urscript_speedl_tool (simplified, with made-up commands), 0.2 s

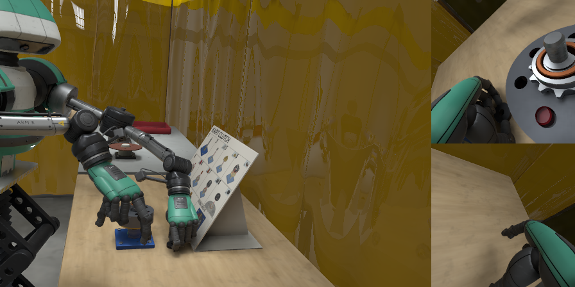R -159 347 765, 0 100 0, 90 0 -44, 96, tips 15 -12 123, 24 102 126, 7 106 125, -10 40 66, -22 39 60. L -67 482 966, 1 100 -2, -25 2 97, 16, tips 17 -24 106, 17 -67 107, 6 -44 72, -10 -40 64, -21 -39 57. Base. Camera 1337, 2 20 98, 100 -9 0

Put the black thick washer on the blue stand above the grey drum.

right: speedl(in_tool([0.000, 0.000, 0.000, 0.00, 0.00, 0.00]), a=5)
right: rq_move(0)
right: set_thumb([0.000, 0.000, 0.000])
right: set_index([0.000, 0.000, 0.000])
right: set_middle([0.000, 0.000, 0.000])
right: set_ring([0.000, 0.000, 0.000])
right: set_little([0.000, 0.000, 0.000])
left: speedl(in_tool([0.002, 0.000, -0.020, 0.00, 0.00, 0.00]), a=5)
left: rq_move(252)
left: set_thumb([0.001, -0.009, -0.001])
left: set_index([0.001, 0.011, -0.003])
left: set_middle([0.000, 0.000, -0.014])
left: set_ring([0.000, 0.000, -0.013])
left: set_little([0.000, 0.000, -0.007])
set_base([0.000, 0.000, 0.00])
